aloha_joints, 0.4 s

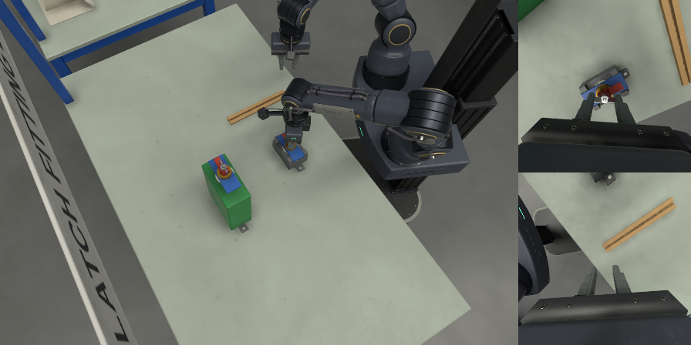R joints 4 26 37 99 -34 74 -40, 421 -104 136, 0 0 -100, 100 -9 0, 29. L joints -2 26 18 100 -30 65 24, 442 136 93, -1 0 -100, -18 -98 1, 37. Torso joints 492. Base. Camera 611 711 1158, -5 -41 -91, -99 11 1
[-0.043, 0.460, 0.322, 1.753, -0.517, 1.134, 0.425, 0.33, 0.077, 0.449, 0.648, 1.733, -0.586, 1.294, -0.700, 0.27, 0.492, 0.000, 0.000, 0.000]

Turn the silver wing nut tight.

[0.104, 0.492, 0.528, 1.756, -0.622, 1.177, -0.493, 0.23, 0.077, 0.450, 0.648, 1.734, -0.587, 1.293, -0.699, 0.27, 0.492, 0.000, 0.000, 0.000]
